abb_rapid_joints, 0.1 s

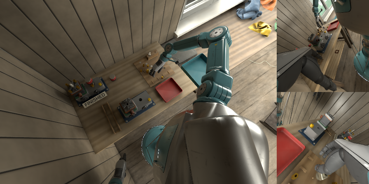R joints 16 90 -55 91 146 -38 -99, 316 -465 104, 1 3 -100, 56 83 3, 35, tips 15 22 124, 24 72 126, 6 72 125. L joints -5 22 1 138 56 -99 -39, 280 183 173, 0 0 -100, -34 94 0, 64, tips 15 7 124, 15 -100 125, 7 -44 75. Torso joints 406. Base. Camera 234 21 993, 16 -31 -94, -92 -38 -3
T_ROB_R: MoveAbsJ [15.9,89.7,-55.1,90.6,146.4,-37.9,-99.0], vmax, fine, tool0;
T_ROB_R: g_MoveTo 34.7;
T_ROB_R: Set_thumb [15.3,22.0,124.3];
T_ROB_R: Set_index [23.6,71.8,125.6];
T_ROB_R: Set_middle [6.1,71.6,125.1];
T_ROB_L: MoveAbsJ [-5.3,22.3,0.7,138.4,55.6,-98.8,-38.9], vmax, fine, tool0;
T_ROB_L: g_MoveTo 64.2;
T_ROB_L: Set_thumb [15.4,7.3,124.2];
T_ROB_L: Set_index [14.8,-100.3,124.9];
T_ROB_L: Set_middle [6.6,-43.6,74.5];
Set_torso [405.8];
Set_base [0.0,0.0,0.0];

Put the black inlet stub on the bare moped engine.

T_ROB_R: MoveAbsJ [14.8,87.7,-55.3,79.4,154.5,-40.3,-103.9], vmax, fine, tool0;
T_ROB_R: Set_thumb [15.7,22.3,124.3];
T_ROB_R: Set_index [23.6,71.7,125.6];
T_ROB_R: Set_middle [6.0,71.6,125.0];
T_ROB_L: g_MoveTo 64.6;
T_ROB_L: Set_thumb [15.4,7.1,124.3];
T_ROB_L: Set_index [14.8,-101.0,124.7];
T_ROB_L: Set_middle [6.6,-43.6,74.7];
